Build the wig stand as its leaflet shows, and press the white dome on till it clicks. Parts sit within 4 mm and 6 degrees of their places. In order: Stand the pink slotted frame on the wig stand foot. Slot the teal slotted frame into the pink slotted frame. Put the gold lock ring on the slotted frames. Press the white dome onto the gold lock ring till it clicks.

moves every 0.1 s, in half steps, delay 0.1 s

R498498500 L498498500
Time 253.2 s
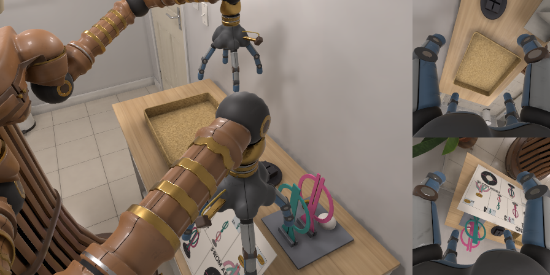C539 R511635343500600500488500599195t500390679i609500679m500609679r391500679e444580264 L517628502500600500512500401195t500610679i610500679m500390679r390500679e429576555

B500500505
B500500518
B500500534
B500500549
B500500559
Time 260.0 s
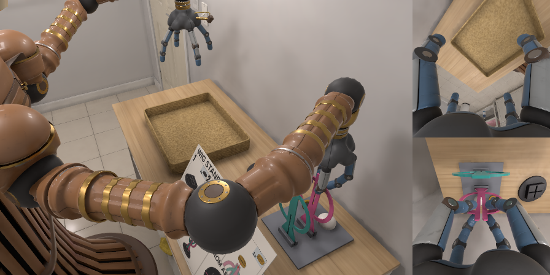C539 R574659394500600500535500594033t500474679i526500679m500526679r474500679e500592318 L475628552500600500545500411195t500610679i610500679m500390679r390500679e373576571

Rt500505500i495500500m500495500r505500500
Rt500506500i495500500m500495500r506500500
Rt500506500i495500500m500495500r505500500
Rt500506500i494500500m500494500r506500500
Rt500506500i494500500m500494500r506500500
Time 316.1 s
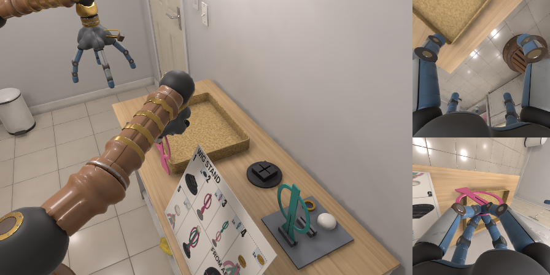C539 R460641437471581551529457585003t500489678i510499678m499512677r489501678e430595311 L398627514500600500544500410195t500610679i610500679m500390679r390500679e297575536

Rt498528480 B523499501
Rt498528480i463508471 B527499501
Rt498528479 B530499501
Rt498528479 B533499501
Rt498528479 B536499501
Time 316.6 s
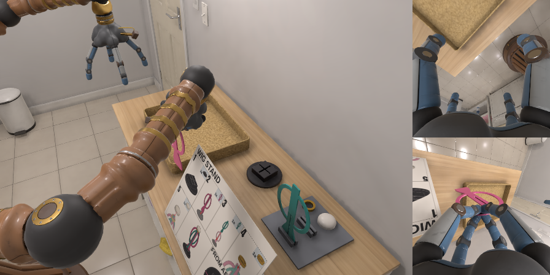C539 R472641444470581551529457586003t500489678i510499678m499512677r489501678e442595317 L410628521500600500544500410195t500610679i610500679m500390679r390500679e309575541

Rt498528479 B539499501
Rt498528479 B541499501
Rt498528479 B542499501
Rt497528479 B543499501
Rt497528479 B544499502
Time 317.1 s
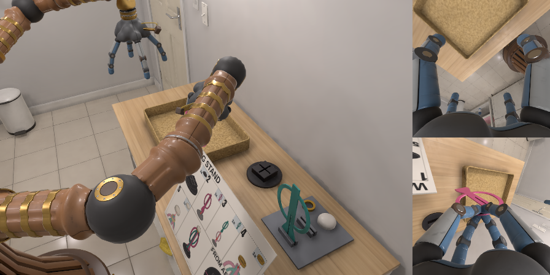C539 R492641454470581550529457586003t500489678i510499678m499512677r489501678e462595327 L429628530500600500545500411195t500610679i610500679m500390679r390500679e328575550

Rt497528479r541486465 B544498502
Rt497528479 B543498501
Rt497528479m506462467 B541499501
Rt497528479 B539499501
Rt497528479 B537499501
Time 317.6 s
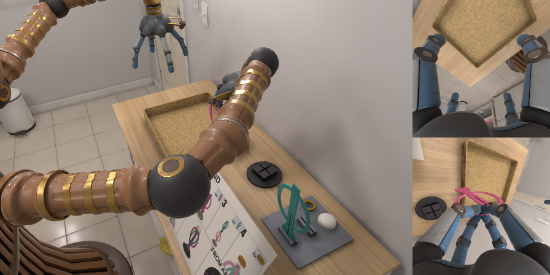C539 R514642465470581550528457586003t500489678i510499678m499512677r489501678e485595338 L451628541500600500545500411195t500610679i610500679m500390679r390500679e349575561

Rt497528479 B534499501
Rt497528479 B530499501
Rt497528479 B527499501
Rt497528479 B523500501
Rt497528479i464509471 B518500501
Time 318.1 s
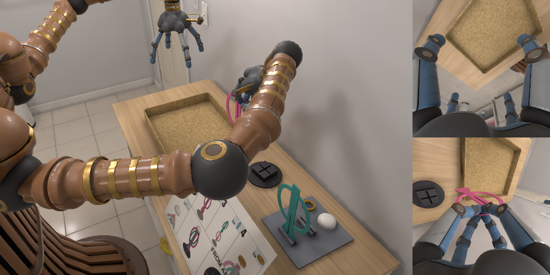C539 R530641473470581550528457586003t500489678i510499678m499512677r489501678e501595346 L466628549500600500546500411195t500610679i610500679m500390679r390500679e365575569

Rt497528479 B513499501
Rt497528479 B509499500
Rt497528479
Rt497528479
Rt497528479
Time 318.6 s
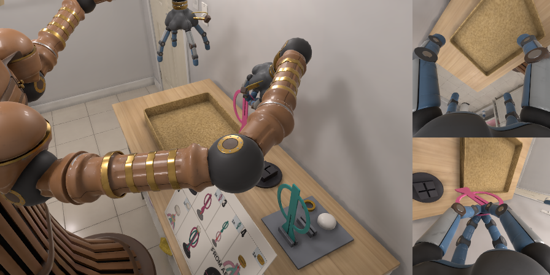C539 R536641476469581550528457586003t500489678i510499678m499512677r489501678e508595349 L472628552500600500546500411195t500610679i610500679m500390679r390500679e370575572

Rt497528479r541485464
Rt497528479
Rt497528479
Rt497528479
Rt497528479
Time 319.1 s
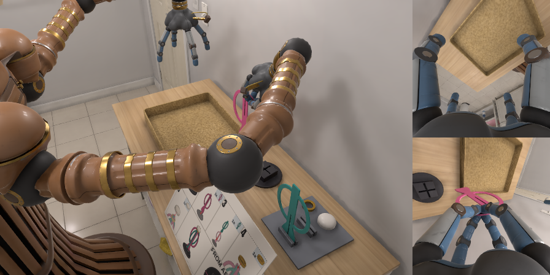C539 R536641476470581550528457586003t500489678i510499678m499512677r489501678e507595349 L472628552500600500546500411195t500610679i610500679m500390679r390500679e370575571

Rt497528479
Rt497528479
R499498497t497528479
R504500489t497528479
R512500475t497528479
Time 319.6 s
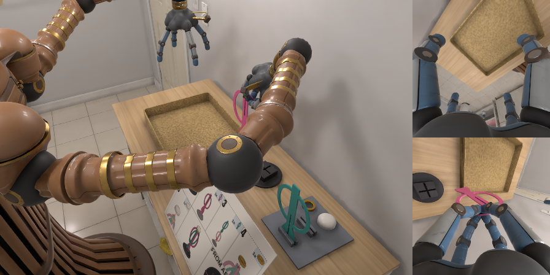C539 R536641476470581550528457586003t500489678i510499678m499512677r489501678e507595349 L472628552500600500546500411195t500610679i610500679m500390679r390500679e370575571

R523500458t497528479
R533502444t497528479e499512480
R539506438t497528479e498512478
R540508436t497528479m507462467e496510477
R538512437t497528479e497514480
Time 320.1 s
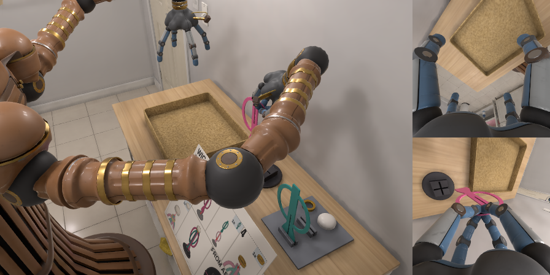C539 R544643463470581550528457586003t500489678i510499678m499512677r489501678e507597342 L472628552500600500546500411195t500610679i610500679m500390679r390500679e370575571

R537514439t497528479r541484464e500518485
R531520448500498500500t497528479e500522489
R522528459t497528479e500520494
R515530474500500500500t497528479i464510472m507462468
R504524489t497528479
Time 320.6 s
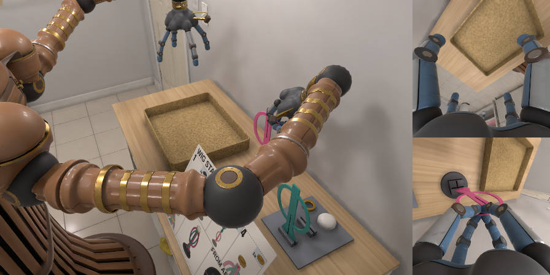C539 R553649449469581550527457586003t500489678i510499678m499512677r489501678e506601335 L472628552500600500546500411195t500610679i610500679m500390679r390500679e370575571

R499516497t497528479
R498508499t496528479
Rt496528479
Rt496528479
Rt496528479
Rt496528479
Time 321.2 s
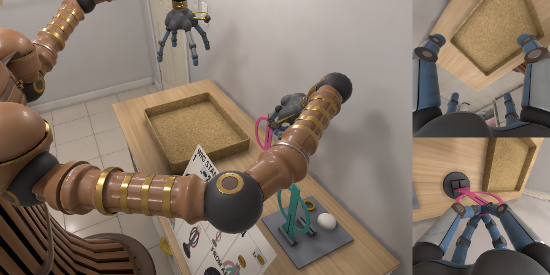C539 R554653448469581550527457586003t500489678i510499678m499512677r489501678e506604334 L472628552500600500546500411195t500610679i610500679m500390679r390500679e370575571

Rt496529479
Rt496529479
Rt496528479
Rt496528479
R496498500t496529479
Rt496529479
Rt496529479
Rt496529479
Rt496529479m508462468r542483464
Rt496529479
Rt496529479
R498502499t496529479
R498506499t496529479
R498508499t496529479
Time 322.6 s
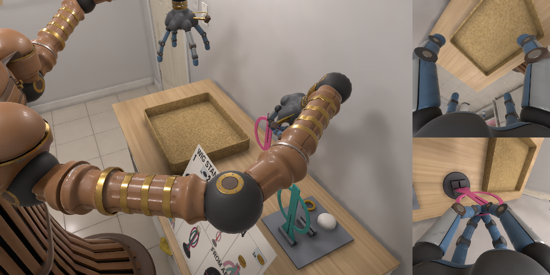C539 R554653448469581550527457586003t500489678i510499678m499512677r489501678e506604335 L472628552500600500546500411195t500610679i610500679m500390679r390500679e370575571

R498508499t496529479
R496508499t496529479
R496508499t496529479
R498508499t496529479
R498510499t496529479i464511472
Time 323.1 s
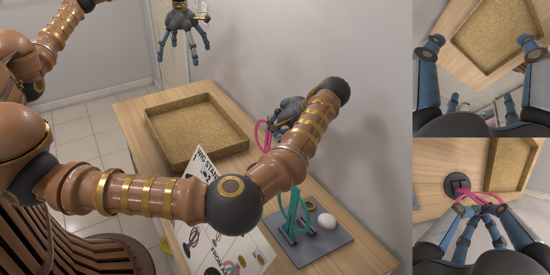C539 R554656448469581550527457586003t500489678i510499678m499512677r489501678e506606334 L472628552500600500546500411195t500610679i610500679m500390679r390500679e370575571

R497510501t496529479
R498508499t496529478
R498508499t496529478
R498508499t496529478e503502510
R496508499t496529478
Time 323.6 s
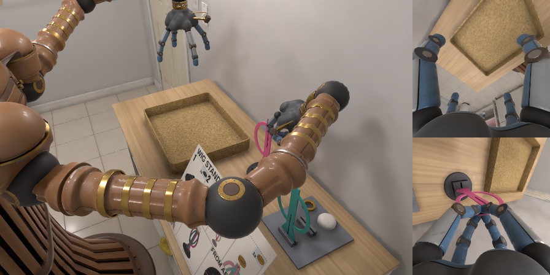C539 R554659448469581550527457586003t500489678i510499678m499512677r489501678e506608334 L472628552500600500546500411195t500610679i610500679m500390679r390500679e370575571

R496506499t496529478
R498508499t496529478
R498506499t496529478
R498504499t496529479
Rt496529479
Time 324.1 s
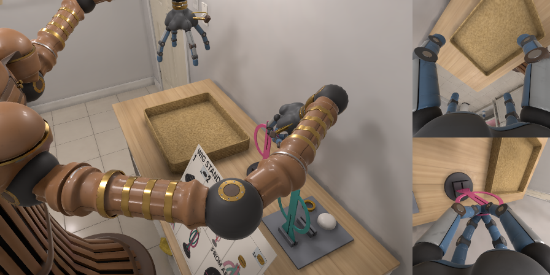C539 R554661448469581551527457586003t500489678i510499678m499512677r489501678e506609334 L472628552500600500546500411195t500610679i610500679m500390679r390500679e370575571

Rt496529479
Rt496529479
R498498499t496529479
Rt496529478
Rt496529478
Rt496529478
Rt496529478i465511472
Rt498515490i481504488m504479486r524489484
Rt500500501i499500500m500499500r501500500
Rt500499500i501501500m500501500r499500500
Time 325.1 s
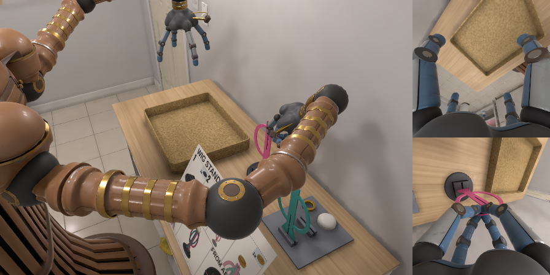C539 R554661449469581550527457586003t500489678i511499678m499512677r489501679e506609334 L472628552500600500546500411195t500610679i610500679m500390679r390500679e370575571

Rt500498500i502501500m501502500r498499500
Rt500498499i502501499m501501499r499498499
Rt500498499i503501499m501502499r498498499
Rt500491500i510501500m501509500r490499499
Rt500489500i512501500m501512500r488498499
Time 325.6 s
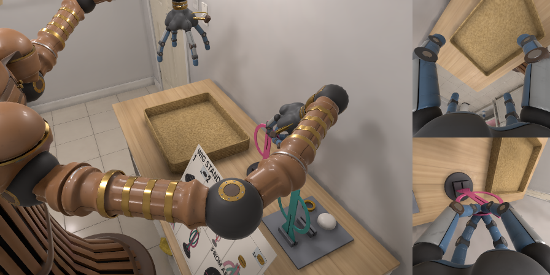C539 R554661449469581550527457586010t500485678i514499678m499515678r485501679e506609334 L472628552500600500546500411195t500610679i610500679m500390679r390500679e370575571

Ri510501501m501509501r490499500
Rt500497501i504500501m500503501r496500501
R498490499t500501501r500500501
R496478499
R496460499t500493500i507500500m500507500r494500500
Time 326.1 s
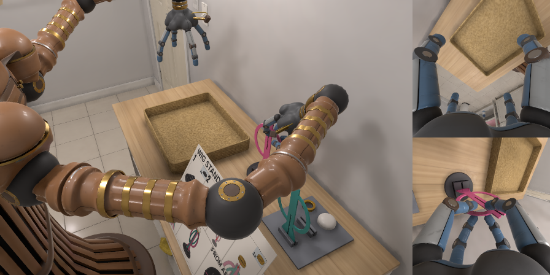C539 R554660449469581550527457586030t500475679i525500679m500525679r475500679e506608334 L472628552500600500546500411195t500610679i610500679m500390679r390500679e370575571

R498442499r493500500e501472513
R498438482e497468501
R500448457498502499500e492472482
R504462429499504497500e488484461
R506474408499504497500e481488445
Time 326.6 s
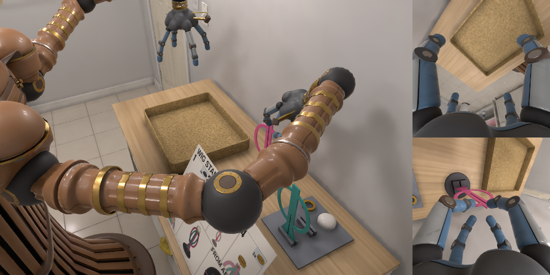C539 R554647444470581550528457586043t500468679i531500679m500531679r469500679e505601331 L472628552500600500546500411195t500610679i610500679m500390679r390500679e370575572

R508482398496506499500e476488441
R508486398496506499500e475494443
R506490397496504499500e473494444
R506492397496506499500e472496446
R508494398496506499500e472500450
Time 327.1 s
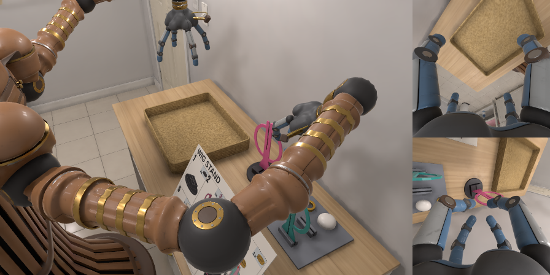C539 R557642417475583550531459585044t500468679i531500679m500532679r468500679e497597312 L472628552500600500546500411195t500610679i610500679m500390679r390500679e370575571

R505496399494506498500e473498455
R505496399494506498500e470496456
R508498398495504496500e469498458
R507502400497504497500e475500464
R505510405496504499500e478504470
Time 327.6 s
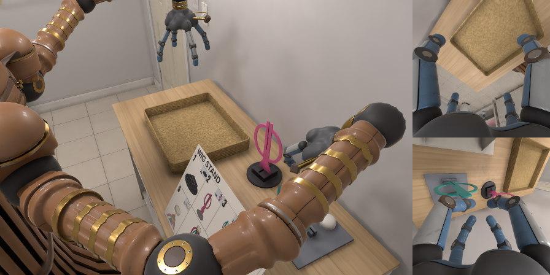C539 R560642388480586548535460585044t500468679i531500679m500532679r468500679e487596296 L472628552500600500546500411195t500610679i610500679m500390679r390500679e371575571

R503518426e485510479
R502522458
R500520485
R497510497
R496502499
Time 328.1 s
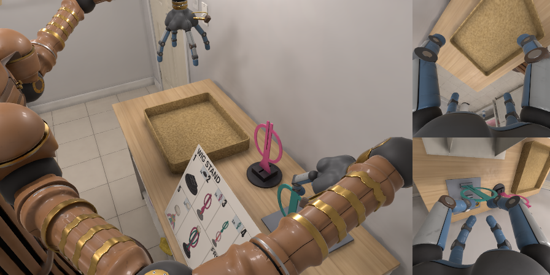C539 R561647371482586547536461585044t500468679i531500679m500532679r468500679e482599290 L472628552500600500546500411195t500610679i610500679m500390679r390500679e371575571

hold
hold
hold
hold
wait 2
R497496503
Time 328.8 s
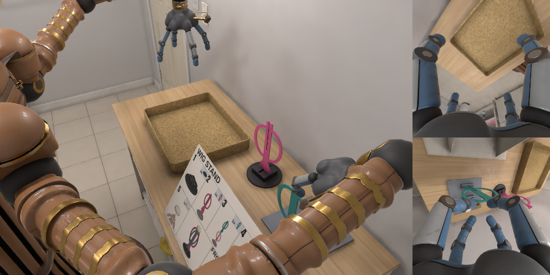C539 R561647370482586547536462585044t500468679i531500679m500532679r468500679e481599289 L472628552500600500546500411195t500610679i610500679m500390679r390500679e371575571

hold
R497498503
hold
hold
R493516508
R490534515
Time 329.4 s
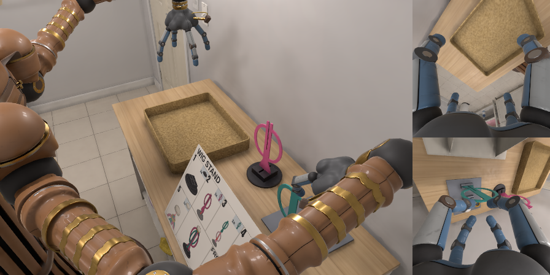C539 R561647371482586547536462585044t500468679i531500679m500532679r468500679e482599290 L472628552500600500546500411195t500610679i610500679m500390679r390500679e371575571

R490544520e507520505
R490544520500502500500
R489536517
R493526512
R496512505
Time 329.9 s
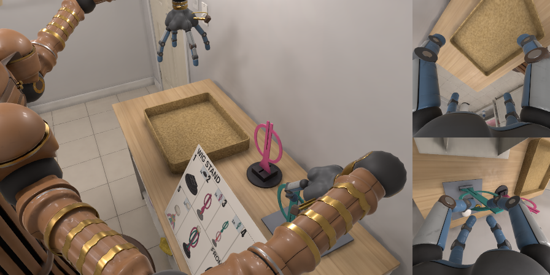C539 R559659375482586547537462585044t500468679i531500679m500532679r468500679e482605289 L472628552500600500546500411195t500610679i610500679m500390679r390500679e371575571

hold
R496498500
Rt500505500i495500500m500495500r505500500
hold
Rt500505500r505500500
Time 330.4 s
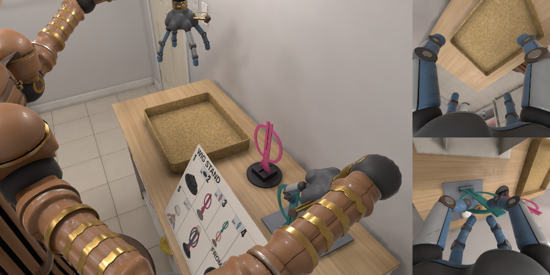C539 R559661376482586547537462585042t500469679i531500679m500531679r469500679e482606289 L472628552500600500546500411195t500610679i610500679m500390679r390500679e371575571

Rt500505500i495500500m500495500r505500500
Rt500505500i495500500m500495500r505500500
Rt500505500i495500500m500495500r505500500
Rt500505500i495500500m500495500r506500500
Rt500505500i495500500m500495500r506500500
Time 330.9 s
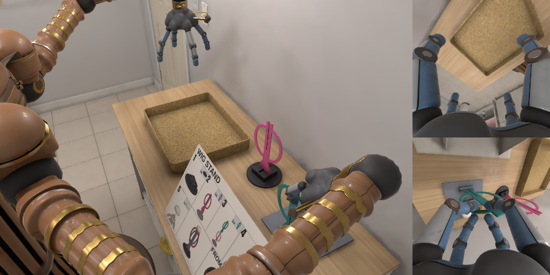C539 R559661376482586547537462585026t500478679i523500679m500523679r477500679e482606289 L472628552500600500546500411195t500610679i610500679m500390679r390500679e371575571

Rt500505500i495500500m500495500r506500500
Rt500506500i494500500m500494500r506500500
Rt500506500i494500500m500494500r506500500
Rt500506500i494500500m500494500r506500500
Rt500501499i494500499m500494499r501500499
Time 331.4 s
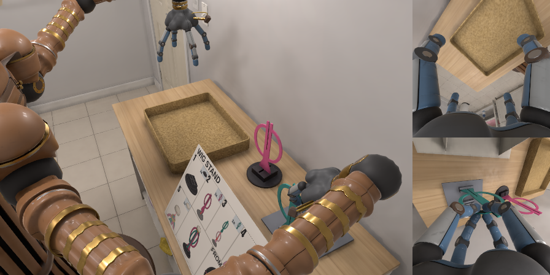C539 R559661376482586547537462585011t500485680i516500679m500516680r484500680e482606289 L472628552500600500546500411195t500610679i610500679m500390679r390500679e371575571

Ri496500499m500499499
Rt500513492i483500489m501482489r519499488
Rt500525485i470501478m501468477r535499477
Rt500532478i460501466m502458466r544499465
Rr542498466
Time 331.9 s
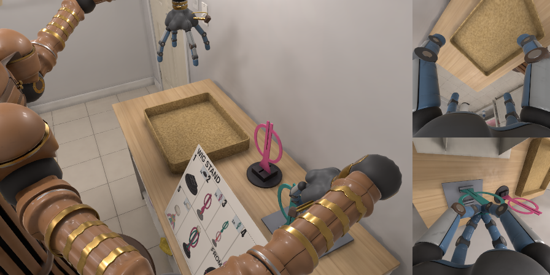C539 R559661376482586547537462585004t500489678i511499678m499513679r488501678e482606289 L472628552500600500546500411195t500610679i610500679m500390679r390500679e371575571

R497486501t500529479
R497470501r541497467
R497450501i462501469e508472512
R497430501e508462514
R495412502500504500500e504454512
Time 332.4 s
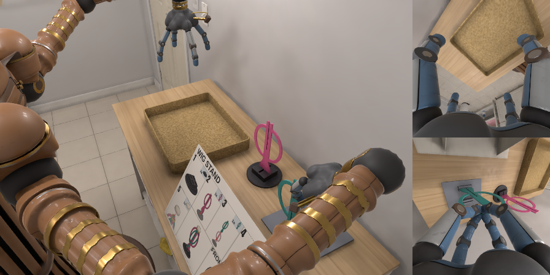C539 R559655376482586547537462585003t500490678i510499678m499512678r489502678e482603289 L472628552500600500546500411195t500610679i610500679m500390679r390500679e371575571

R491402505500512500500e492450503
R488400508500522500500e486446499
R485410511502530501500e481444495
R483416517502534501500i462501468r540496467
R483420521501536503500
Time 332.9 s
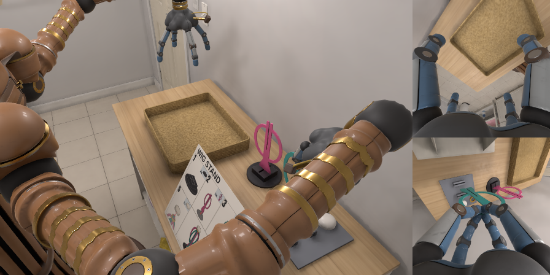C539 R558630378490586549550462578003t500490678i510500678m499512678r489502678e477588288 L472628552500600500546500411195t500610679i610500679m500390679r390500679e371575571

R482424529501536503500
R481428538502536501500e484460502
R480430546502534501500e491468507
R478436550502534501500e501476513
R479442558500536500500i462502468r540495467e514492518
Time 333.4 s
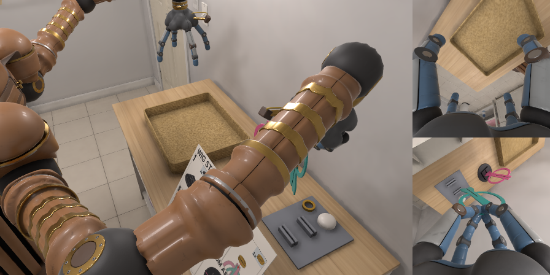C539 R554610387506586550575463555003t500490678i510499678m499512678r489502678e471574287 L472628552500600500546500411195t500610679i610500679m500390679r390500679e371575571

R479446565500536500500e522494526
R478454571502534501500e530498533
R477460575502534501500e538502541
R477466579502536501500e541498548
R479474582502536501500e548502558
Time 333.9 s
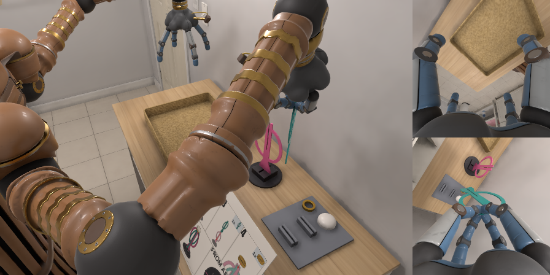C539 R549596405522587545589463527003t500490678i510500678m499512678r489502678e476572294 L472628552500600500546500411195t500610679i610500679m500390679r390500679e371575571

R480480584500536500500e551500567
R479484586500536500500t499528480m502459466r540494467e551498578
R478488588502536501500e550498586
R479492591502536501500e556510597
R480496593500532500500e553508605
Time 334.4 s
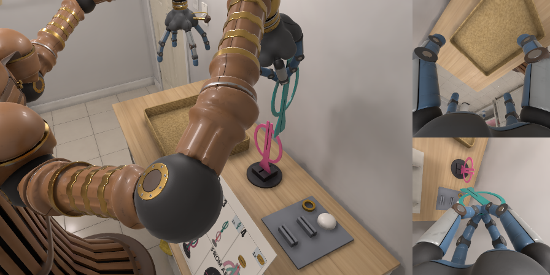C539 R545591429535587535593465494003t500490678i510499678m499512678r489502678e489571313 L472628552500600500546500411195t500610679i610500679m500390679r390500679e371575571

R482504594500524500500
R485510576501516498500
R491514546
R495514519
R497508503t499528479i462503468r540493467
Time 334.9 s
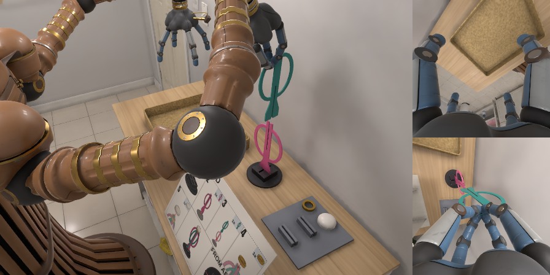C539 R541593451541587527590465475003t500490678i510499678m499512678r489502678e497569335 L472628553500600500546500411195t500610679i610500679m500390679r390500679e371575571

R499502497500500500500
R498500499
hold
hold
hold
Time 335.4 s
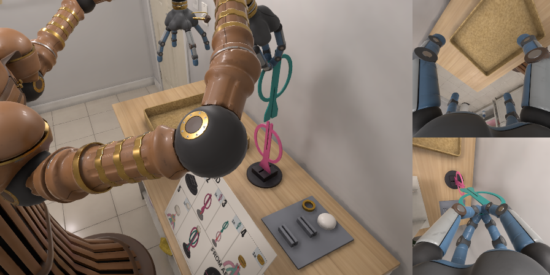C539 R541595452541587527590465475002t500490678i510499678m499512678r489502678e498570336 L472628552500600500546500411195t500610679i610500679m500390679r390500679e371575571

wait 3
R498500495t499528479r540492467
R498500493
Rt499528479i462504468m503460466
Rt499528479
Rt499528479r540491467
